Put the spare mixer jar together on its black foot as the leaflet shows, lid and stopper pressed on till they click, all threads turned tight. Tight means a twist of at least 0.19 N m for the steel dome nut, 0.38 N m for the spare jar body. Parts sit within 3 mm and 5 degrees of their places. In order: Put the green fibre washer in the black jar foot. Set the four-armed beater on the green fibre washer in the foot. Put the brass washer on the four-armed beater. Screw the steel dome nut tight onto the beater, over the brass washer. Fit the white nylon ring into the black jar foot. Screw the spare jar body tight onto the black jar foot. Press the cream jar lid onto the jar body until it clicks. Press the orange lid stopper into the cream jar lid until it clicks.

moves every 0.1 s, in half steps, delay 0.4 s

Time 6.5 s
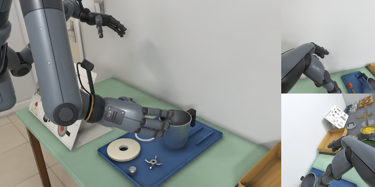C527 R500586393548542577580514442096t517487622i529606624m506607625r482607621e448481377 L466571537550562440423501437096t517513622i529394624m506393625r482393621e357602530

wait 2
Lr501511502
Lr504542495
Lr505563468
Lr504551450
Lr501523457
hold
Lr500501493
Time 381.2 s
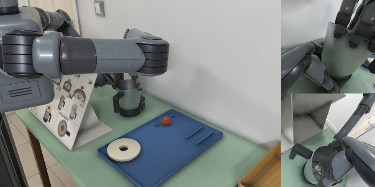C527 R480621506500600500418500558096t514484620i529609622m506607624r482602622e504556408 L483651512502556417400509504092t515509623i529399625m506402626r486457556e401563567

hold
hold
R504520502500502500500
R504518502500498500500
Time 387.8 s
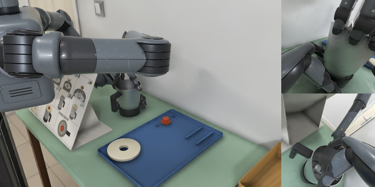C527 R480621506500600500424500565096t516475615i530617618m506616619r481613618e504555406 L483651513501556417400508504096t517513622i529394623m506393625r487460566e402563567

hold
R500500500
hold
hold
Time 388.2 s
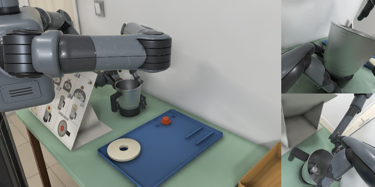C527 R480613506500600500424500565096t517468609i531626610m506626613r480625609e505551405 L483651513501556417400508504096t517513622i529394623m506393625r487460566e402563567

hold
Rt500502503i500497503m500498501r500496502
Rt500508507i499491508m500493505r502474507
Rt500514510i498485511m500487509r506430493
Rt500515509m500485510r506424465
Rt500511505i499489505m500488507r504449456
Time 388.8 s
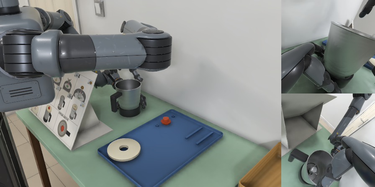C527 R480611506500600500424500565096t517468610i531625611m506626613r480625609e505551405 L483651513501556417400508504096t517513622i529394623m506393625r487460566e402563567

hold
Rr500497489
Rr500499494
Rr500500495
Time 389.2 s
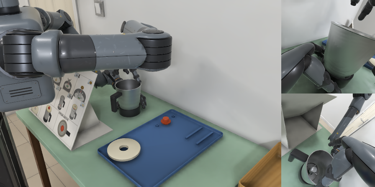C527 R480612506500600500424500565096t517481620i530612621m506614621r486557602e505551405 L483651513501556417400508504096t517513622i529394623m506393625r487460566e402563567

R504496496500504500500t500512502i499490502m500495500 L500498502
R515488491500510500500t500517502i498485502m500489500 L501494510
R528484479500520500500t500517501i499485501m500488500e505476464 L500490522
R540486462500530500500t500513500i499489500m500488500 L497488536
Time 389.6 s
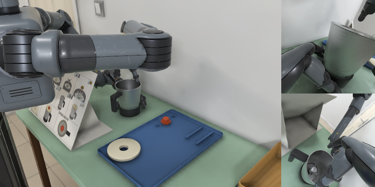C527 R480612506500600500424500565096t517487622i529606623m506607624r487540571e505551405 L483651513501556417400508504096t517513622i529394623m506393625r487460566e402563567

R544496440500540500500t499506500i499490500m500488500 L492484543
R540512419500550500500t499506500i500496500m500488500 L488480545
R529526406500552500500i500496500m500495500 L484478543
R515536399502550500500t500501500i500501500 L480476542
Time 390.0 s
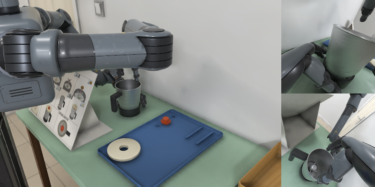C527 R483610504500600500430500571075t517503624i528592625m506597624r487540567e506548401 L483650516501556417400508504096t517513622i529394623m506393625r487460566e401561567

R500546398502548500500t501506500i500497500m500498500r500500499 L478474540
R487554400500546500500t500501500i500499500m500498500 L476472540
R480554408500542500500t500504500i500498500m500497500 L474472538
R475552419500534500500t500498500 L475474536
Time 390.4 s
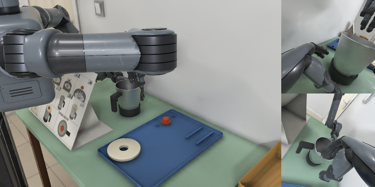C527 R492612487500600500459500591056t516511624i527584625m506584625r487540567e505544379 L481646526502556417400508504096t517513622i529394623m506393625r487460566e399557568

R476548433500528500500m500499500r500500501 L475476530
R481540450498522500500 L479480526
R483532462498518500500e478506474 L486486519
R487528469500514500500e491476487 L495494510
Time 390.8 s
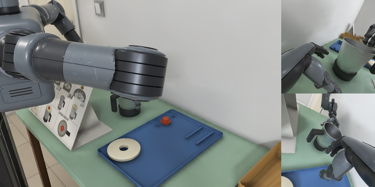C527 R491621468500600501489499599052t517514624i527582625m506583625r487540566e496547355 L476641533502556417400508504096t517513622i529394623m506393625r487460566e394551568

R487528469500514500500e493480491
R483534466500518500500e484502482
R481538466500518500500
R484536474500516500500
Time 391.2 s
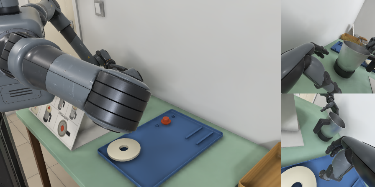C527 R486631454500600500511500599052t517512624i527581625m506581625r487540567e488553345 L471636540502556417400508504096t517513622i529394623m506393625r487460566e390548568

R491524485500512500500
R496512496 L500500500
hold
hold
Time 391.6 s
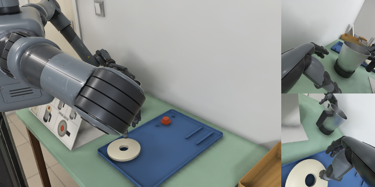C527 R482638447500600501524499597052t517512624i527581625m506581625r487540567e484552341 L471635540501556417400508504096t517513622i529394623m506393625r487460566e390547568

hold
hold
hold
L498498498
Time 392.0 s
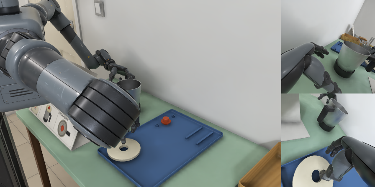C527 R481642445500600501529499596052t517512624i527581625m506581625r487540567e483556340 L471635540501556417400508504096t517513622i529394623m506393625r487460566e390547568

hold
hold
hold
hold
hold
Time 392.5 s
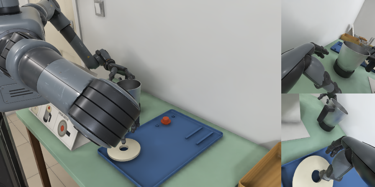C527 R481642445500600501529499596052t517512624i527581625m506581625r487540567e483556340 L470635540501556417400508504096t517513622i529394623m506393625r487460566e390547568

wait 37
R500502500500506500500
R502504502500512500500
R502506504500512500500
R502510502
R500512500
R500510500
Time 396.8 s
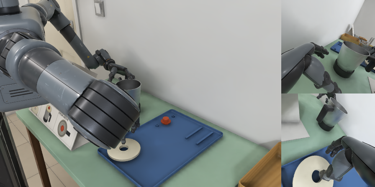C527 R481642445500600501532499595052t517512624i527581625m506581625r487540567e483556340 L470635540501556417400508504096t517513622i529394623m506393625r487460566e390547568

R500510500
R500512500
R500512500
R500510500
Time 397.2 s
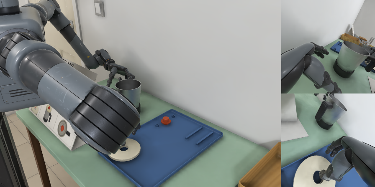C527 R481644445500600501536499593052t517512624i527581625m506581625r487540567e483559340 L470635540501556417400508504096t517513622i529394623m506393625r487460566e390547568

R500510500
R500510500
R500510500
R500512500
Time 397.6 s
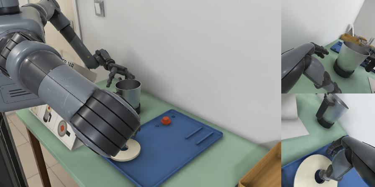C527 R482647445500600501536499593052t517512624i527581625m506581625r487540567e483561341 L470635540501556417400508504096t517513622i529394623m506393625r487460566e390547568

R500512500
R500510500
R498508500
hold
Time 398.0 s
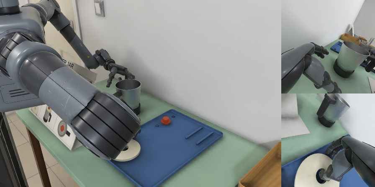C527 R482649445500600501536499593052t517512624i527581625m506581625r487540567e483562341 L470635540501556417400508504096t517513622i529394623m506393625r487460566e390547568

R500500500
hold
R500500498
hold
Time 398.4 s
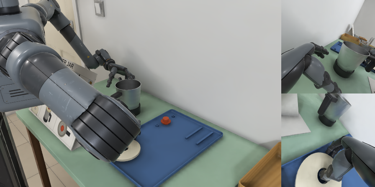C527 R482650446500600501536499593053t516512624i527581625m506581625r487540567e482564341 L470635540501556417400508504096t517513622i529394623m506393625r487460566e390547568

Ri500501499
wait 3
R500498500i500500501
Rt500503500i500497501m500497500
R500498500t500508500i499491500m500492500
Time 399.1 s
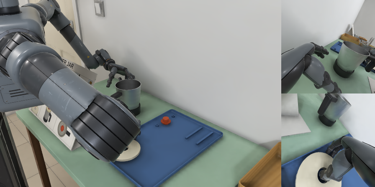C527 R482650445500600501536499593053t517512624i527582624m506581625r487540567e482564341 L470635540501556417400508504096t517513622i529394623m506393625r487460566e390547568

Rt500502500i500499500m500499500
Rt500507499i500497499m500497499r500500498
Rt500503500i500496500m500496500r500500499
Rt500504500
Rt500498500i500496500m500501500r500500501
Rt500504500i500500499m500500499
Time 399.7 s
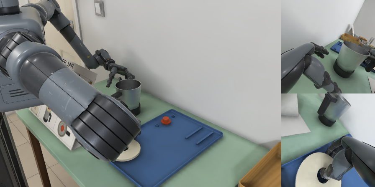C527 R482650445500600501536499593043t517517624i526577625m506576625r487540567e482564341 L470635540501556417400508504096t517513622i529394623m506393625r487460566e390547568

Rt501510499i500498500m500497499r500500498
Rt501515498i500496500m500494499r500500497
Rt501512498r500500497
Rt501513498i499492499m500492499r500500497
Rr500500497
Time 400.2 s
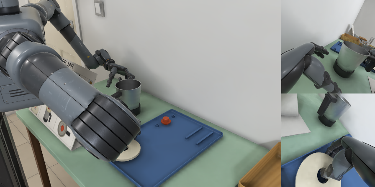C527 R482650445500600501536499593041t517517624i526574624m506575624r487540567e482564341 L470635540501556417400508504096t517513622i529394623m506393625r487460566e390547568

Rr500500497
Rm500493498r500500497
hold
Rr500501497
